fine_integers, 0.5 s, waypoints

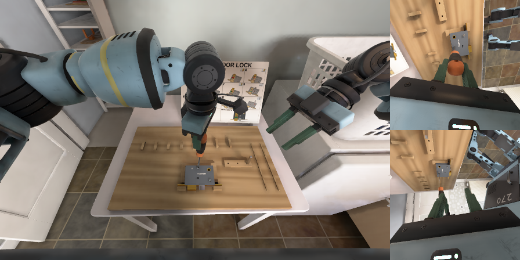R 424 -213 1006, -23 63 -74, -94 -35 0, 46. L 450 -15 959, 0 0 -100, -92 39 0, 32. Base. Head 0 48. Camera 204 0 1277, 67 0 -74, 0 -100 0
42351,-21271,100561,-21338,14865,8163,4566,44990,-1455,95921,17401,-26122,62,3237,0,0,0,-15,8385

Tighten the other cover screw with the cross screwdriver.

42366,-21265,100580,-21338,14865,8162,4567,44928,-1185,95812,-156,-31476,69,1975,-13,-13,0,-1,8384
